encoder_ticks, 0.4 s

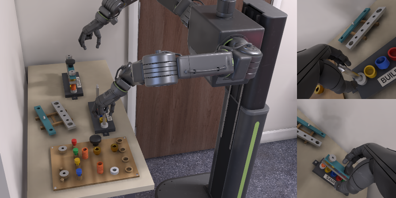R joints 127 75 -125 121 -110 60 -128, 494 -311 214, 0 0 -100, 100 0 0, 40, tips 13 13 104, 20 66 105, 5 66 105, -9 34 55, -18 32 50. L joints 99 16 -121 110 47 -65 113, 492 -6 67, 0 -6 -100, -100 0 0, 33, tips 12 -17 104, 20 -62 105, 6 -62 106, -8 -34 55, -18 -33 50. Torso joints 706. Base. Camera 666 1125 856, -25 -81 -53, -96 27 4
3495,2901,624,3429,793,2735,587,40,13,13,104,20,66,105,5,66,105,-9,34,55,-18,32,50,3171,2232,670,3296,2579,1309,3331,33,12,-17,104,20,-62,105,6,-62,106,-8,-34,55,-18,-33,50,706,0,0,2048

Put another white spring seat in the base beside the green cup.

3496,2900,625,3429,795,2736,587,40,13,13,105,20,66,105,5,66,105,-9,34,55,-17,32,50,3245,2259,701,3335,2675,1254,3278,36,12,-15,104,20,-62,105,6,-63,106,-8,-34,55,-17,-33,49,705,0,0,2048
